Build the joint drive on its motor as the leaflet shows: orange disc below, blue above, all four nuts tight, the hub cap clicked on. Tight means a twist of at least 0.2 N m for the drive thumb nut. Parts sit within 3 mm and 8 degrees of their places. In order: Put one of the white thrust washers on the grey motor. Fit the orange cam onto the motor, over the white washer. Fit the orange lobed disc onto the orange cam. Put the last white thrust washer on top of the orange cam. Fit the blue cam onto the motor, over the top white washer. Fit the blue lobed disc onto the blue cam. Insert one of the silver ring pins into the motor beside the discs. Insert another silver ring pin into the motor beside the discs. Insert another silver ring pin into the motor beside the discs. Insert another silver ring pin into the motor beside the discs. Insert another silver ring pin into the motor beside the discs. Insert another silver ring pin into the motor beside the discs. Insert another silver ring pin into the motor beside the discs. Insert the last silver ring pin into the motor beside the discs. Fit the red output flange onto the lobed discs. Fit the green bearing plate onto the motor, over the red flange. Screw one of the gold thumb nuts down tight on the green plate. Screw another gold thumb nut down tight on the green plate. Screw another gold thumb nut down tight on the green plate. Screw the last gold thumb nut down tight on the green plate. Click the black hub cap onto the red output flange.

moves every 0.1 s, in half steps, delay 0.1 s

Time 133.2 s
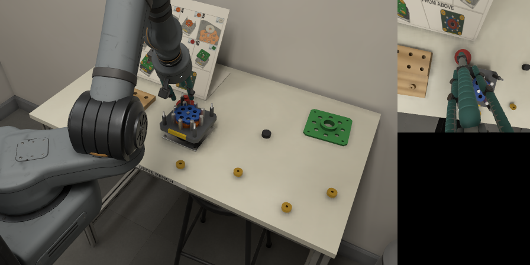C543 R489671477512590542588471537048e474554416

R500486500504536517500
R497480501506552525500
R498476499508560529500
R500478500507550523500
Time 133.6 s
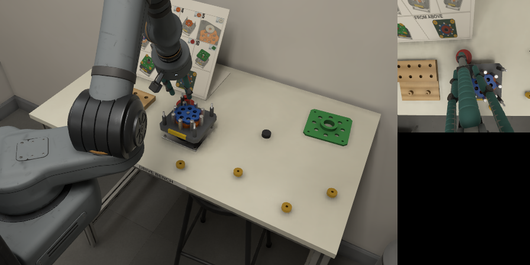C543 R489667477512590542599486502048e473550415

R500486500504536517500
R502494501503520511500
R500500500
R501500498500500500500
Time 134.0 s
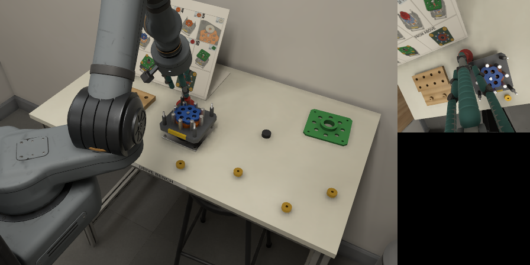C543 R489665477511590542599495485048e473549414

hold
hold
hold
hold
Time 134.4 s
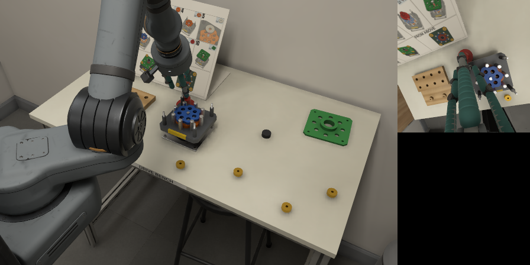C543 R489665477512590542599494485048e473549414

R502506504492494497500
R504510509485486498500
R500514514483484497500
R501516510483484497500
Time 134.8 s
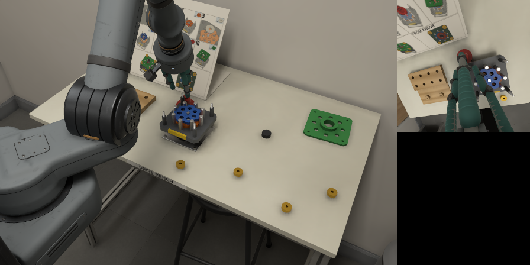C543 R489667479509594534600492496048e472548423

R500514504482484498500e482506548
R501514506482484498500
R505518508478478498500
R506522513472472499500
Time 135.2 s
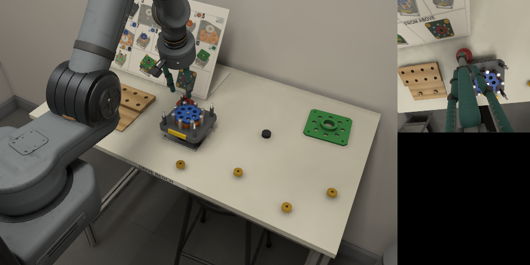C543 R489670481504598521599493513048e470551432

R508524514469468500500
R508524514469468500500
R505530510477474502500
R500542507487484501500
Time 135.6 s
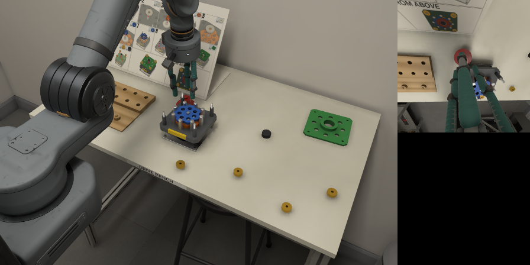C543 R491677483500600501594500534048e471562442

R501546503494492501500
R499542502
R502526501
R502510501
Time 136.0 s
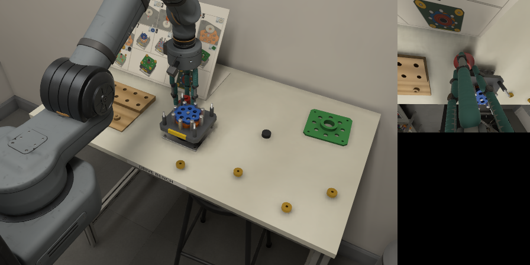C543 R491684484499600499593501536048e473569446

hold
hold
R500500500500500500476
hold
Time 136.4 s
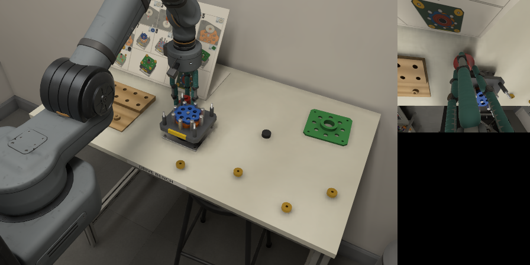C543 R491684484499600500593501536046e473569446

hold
hold
hold
hold
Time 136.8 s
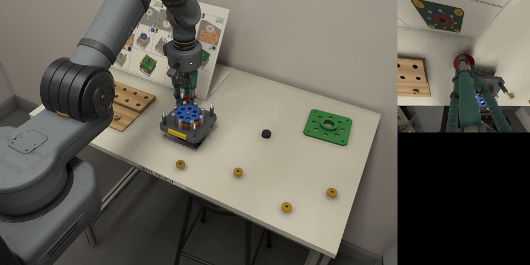C543 R491684484499600500593501536031e473569446

hold
hold
R500500500500500500504
R501496506
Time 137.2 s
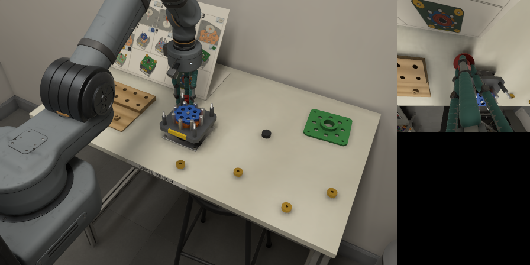C543 R491684484499600500593501536031e473569446

R504490512
R507488516
R507490516
R504478512501500498500
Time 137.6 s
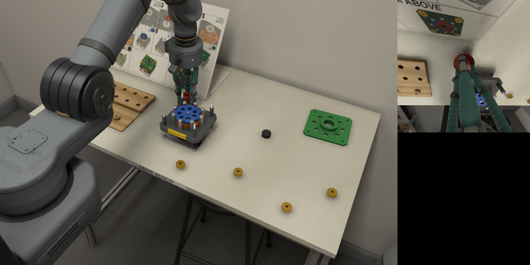C543 R492682487499600500593501536031e473570446

R501458506
R500432500
R499408497
R500392488499502502500
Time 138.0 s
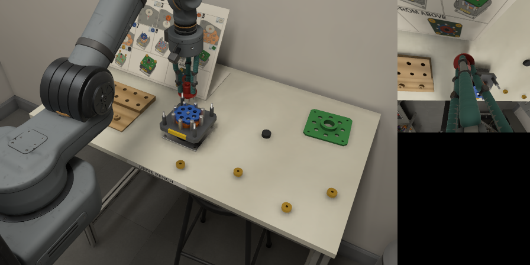C543 R492669487500600501593499536031e471562442

R500388477499504502500
R503408446499508502500
R505438413497512501500
R504468392497516501500
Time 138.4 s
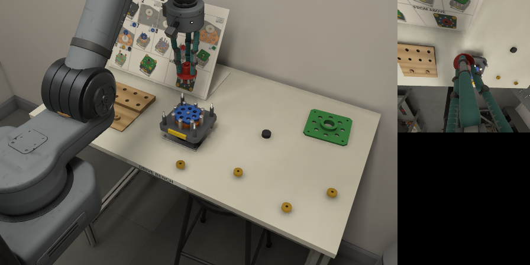C543 R493648474500600501596499529031e468548429

R504490384497518501500
R503526408499514502500
R502562444498508503500
R501570475496504502500
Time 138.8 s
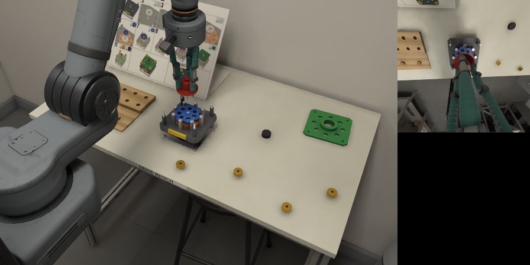C543 R493656457499600501598501521030e470541419

R501554494
R499528497
R499510497
hold
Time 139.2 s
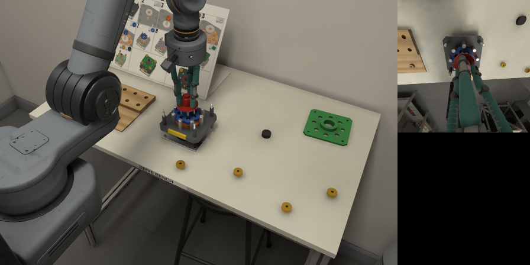C543 R493662456499600500598501521030e472544423

hold
R500506500500502500500
R500510500498502499500
R500512500
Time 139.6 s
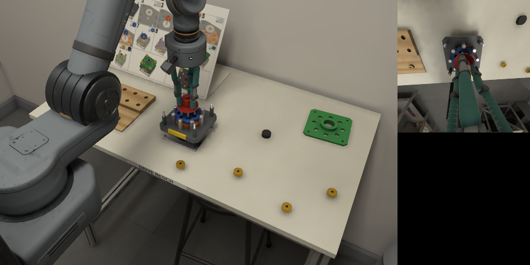C543 R493663456499600500598501520030e472545423

R500510500
R500508500
R500508500
R500506500
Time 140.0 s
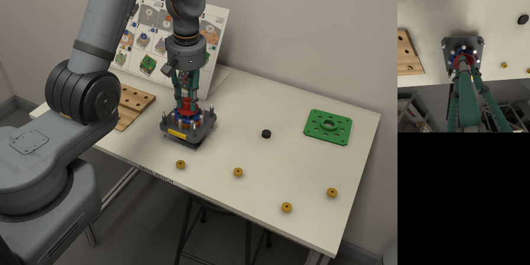C543 R493666456500600499598500520030e473546425

R500506500
hold
hold
hold
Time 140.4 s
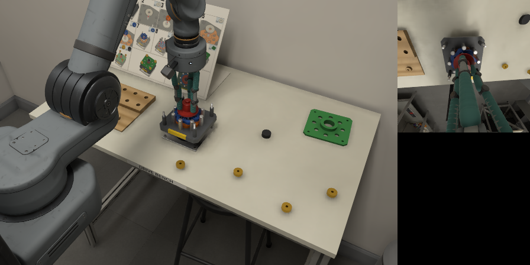C543 R493666456500600500598500520030e473547425

R501502498
R504506498
R504506498
R501504498
R500506500
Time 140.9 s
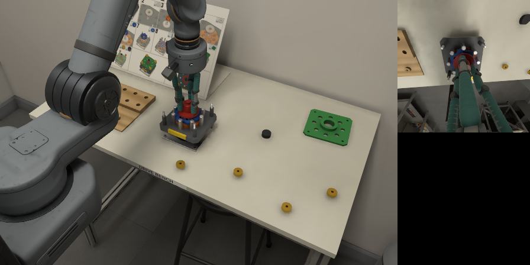C543 R494667456499600500598501520030e474547425

R500508500
R499508502
R497508501
R500508500
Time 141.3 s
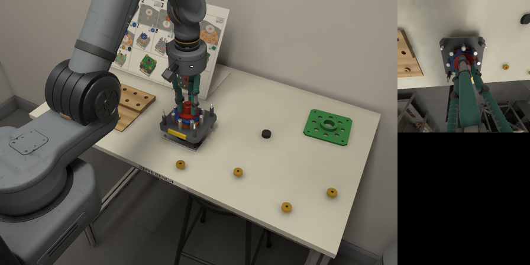C543 R494669456500600499598500520030e474548426

R500504500
hold
hold
R499502502500500500510
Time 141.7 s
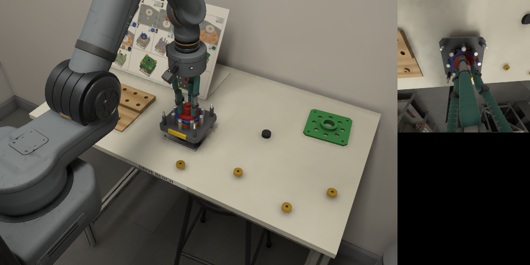C543 R494670456500600500598500520030e474548426

hold
hold
hold
hold
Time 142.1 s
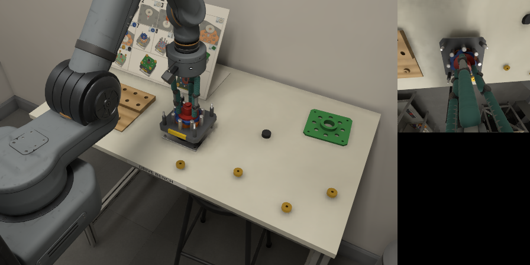C543 R493670456500600500598500520041e474548427

hold
R501486498
R500464500
R506438499501500498500
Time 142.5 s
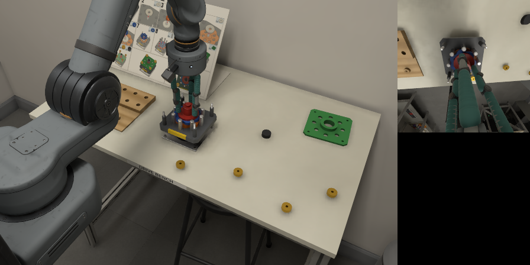C543 R494666456500600500598500520041e473546425

R516414501504502498500
R547428501509506494496
R589470504515510488500
R619510506519512484500
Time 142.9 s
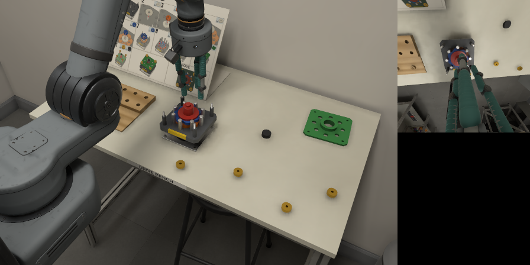C543 R507653457507599508599492514037e473541416

R628526507522514483500
R626530506525516483500
R624528505526514481500
R623528506526514481500
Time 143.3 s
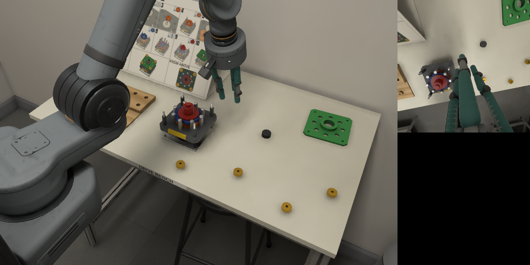C543 R531659457519596522598480503037e487546413

R622528505527512484500
R614526505526512485500
R603522501523510486500
R591518502522508488500
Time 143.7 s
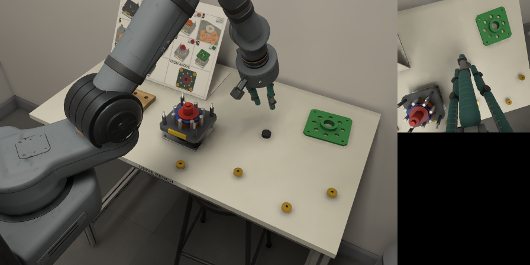C543 R557666458533587536594469489037e502555406

R591518505522508488500
R603522508526510488500
R615526508529510487500
R619526506530510486500
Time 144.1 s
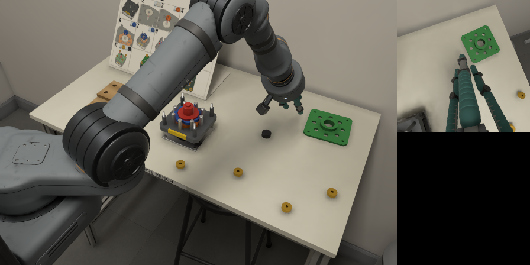C543 R577670458542578546591464478037e513574394

R615526508529508487500
R604530515528506489500
R584532520521504492500
R553532521
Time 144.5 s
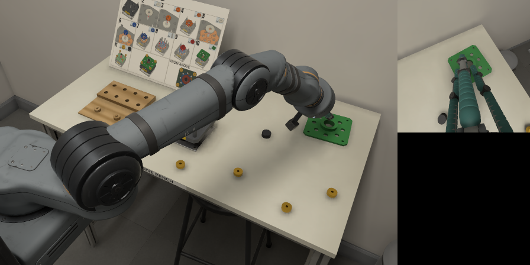C543 R601678461550566556586463466037e520602387

R524524522505502496500
R506512513e503518514
R501502503
hold
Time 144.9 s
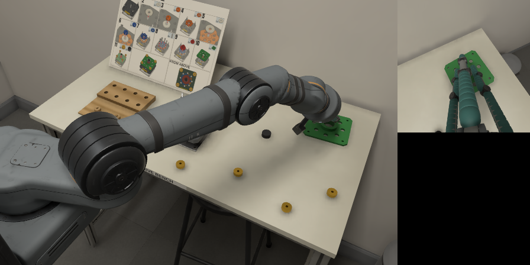C543 R603680463552564556586462465037e522607390

hold
hold
hold
R501500503
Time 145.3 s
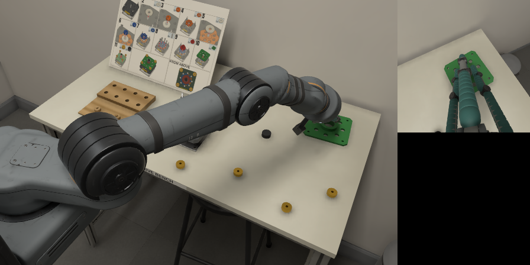C543 R603680463552564556586462465037e521607390

hold
hold
hold
R511512509
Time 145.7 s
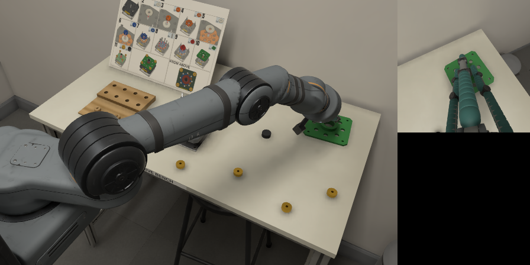C543 R603680464552564556586462465037e521607390

R523524517
R524530522
R517526518497500501500
R503516502496500502500
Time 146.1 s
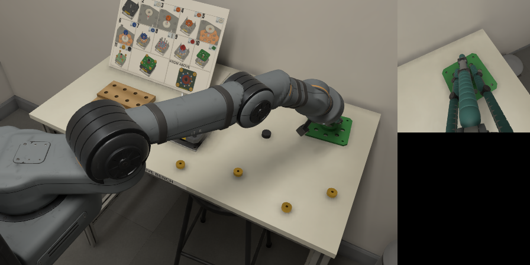C543 R607686467551565556586462466037e524614396

R489510484492500505500
R473506467488500511500
R460506454484500514500
R453508447482500514500
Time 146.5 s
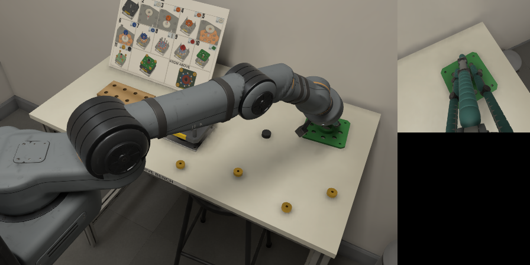C543 R602686462547572551588465468037e524605395

R451508446481500516500
R452510444481500519500
R453510447481500519500
R453508447482500517500
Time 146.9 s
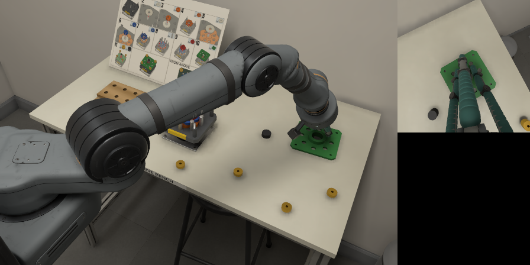C543 R592687450538583541592472473037e524590395

R452508449481500516500
R453508447481502516500
R455506448483502515500
R460504454484500514500
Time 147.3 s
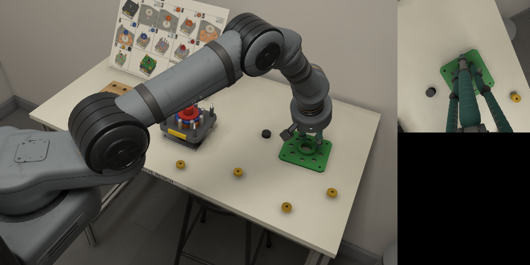C543 R581688439527592530595480475037e523581395

R470502465485500512500
R483502482
hold
hold
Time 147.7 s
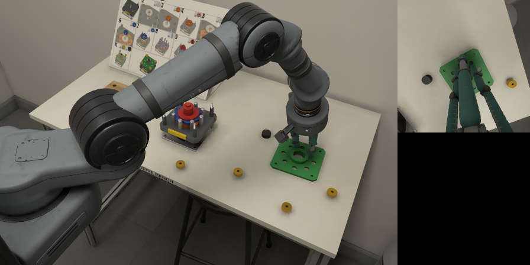C543 R578688435523594525596483476037e523578395

R500500500
hold
hold
R503500502
R504500505
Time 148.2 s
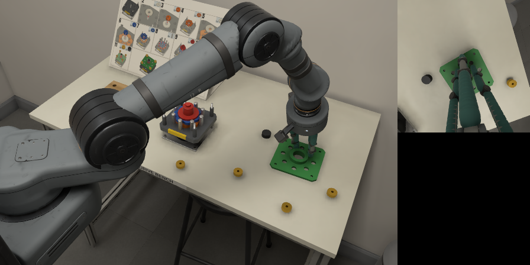C543 R578688435523594525596483476037e523578395

hold
R500498500499500502529
R494488494497500505500
R490478489493500507500
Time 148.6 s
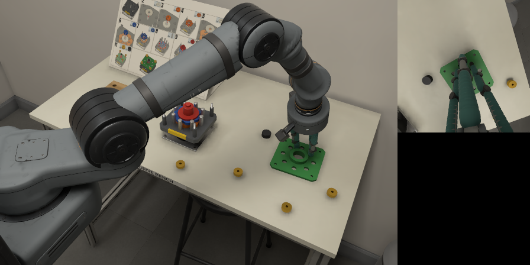C543 R578687435521595524596484476044e523578396

R485476486484498514500
R480480483476498520500
R479484480473500521500
R482490479476502520500
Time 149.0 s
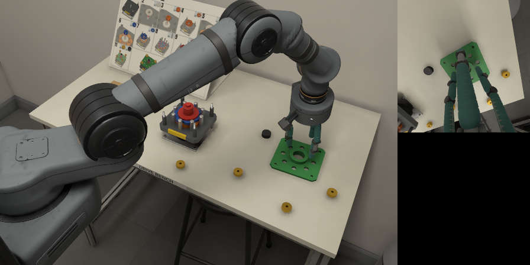C543 R574682431507599508598495479066e522579400

R486496484481502516500
R490502489486500510500
R493504496492500505500
R498502499
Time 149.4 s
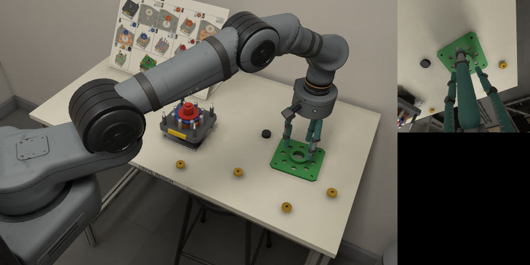C543 R572682429500600500598500478066e523586403

hold
hold
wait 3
R501500498
hold
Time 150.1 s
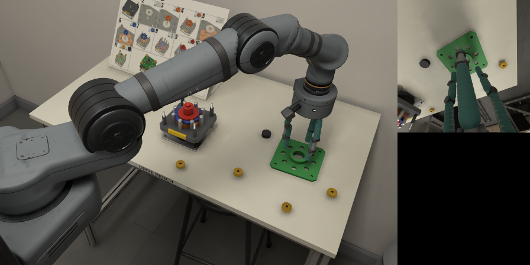C543 R572682429500600500598500479066e523587403

hold
hold
R499516497
R499532494
R499536497
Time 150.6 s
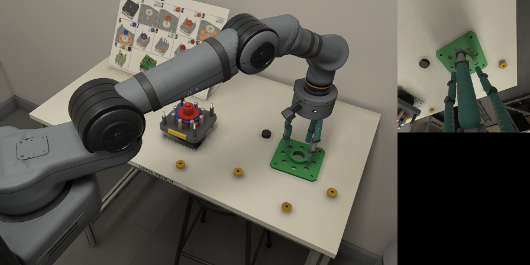C543 R572685428500600500598500479066e524588403

R501530498
R500516500
hold
R500500500
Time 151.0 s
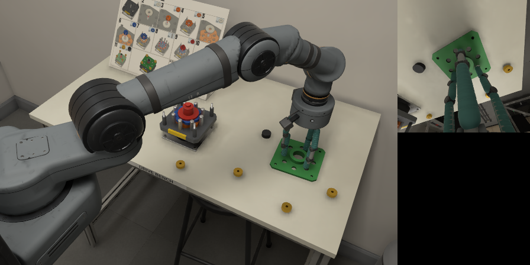C543 R572689428500600500598500479066e524591403

hold
R500500500500500500476
hold
R500500500
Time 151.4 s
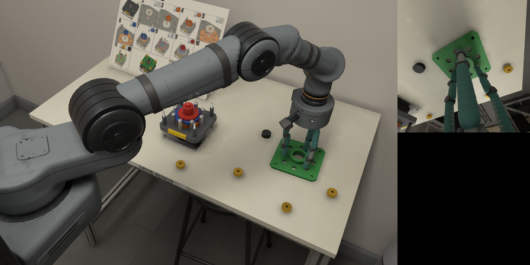C543 R572689428500600500598500479054e524591403

hold
hold
hold
hold
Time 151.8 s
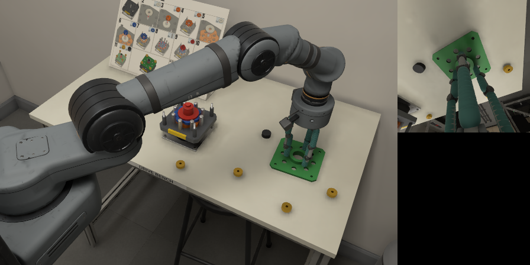C543 R572689428500600500598500479051e524591403

hold
R499498502
R493480503
R482458506
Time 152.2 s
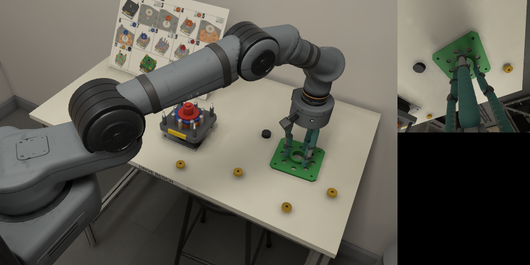C543 R571688429500600500598500479051e524589403

R457442513
R431436523499502502500
R411438529499502502500
R399444534499502502500
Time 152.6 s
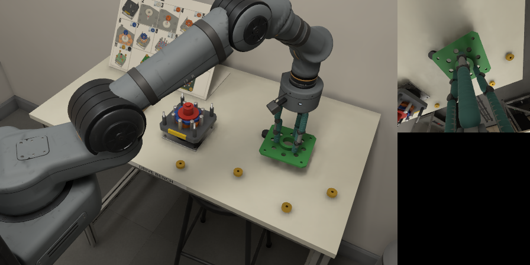C543 R556674434501600501597499477051e515570405

R394450533499502502500
R393452535
R392456537498502503500
R392458537498504503500
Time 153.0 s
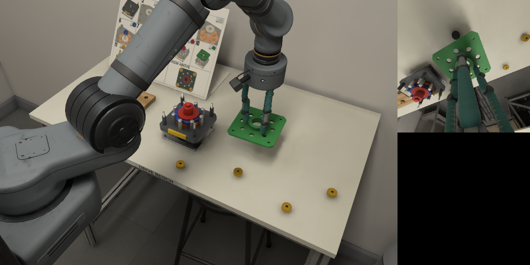C543 R536665441501600500597499476050e500555409

R392458537
R392460537499502502500
R391464535499502502500
R391472535499502502500
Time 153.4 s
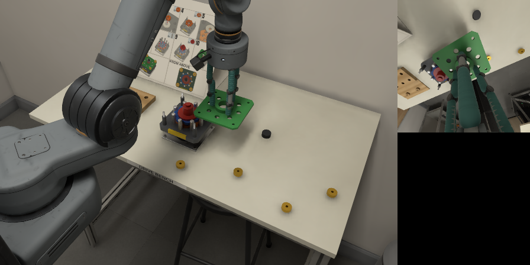C543 R510655450501600500597499474051e485545412

R399488534499502502500
R413504530499502502500
R443520519
R473528509
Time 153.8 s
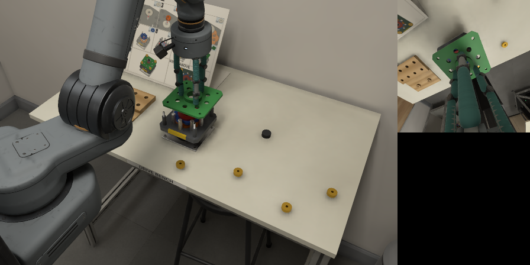C543 R495656456501600499596499473051e474543416

R492520502
hold
R500498500
hold
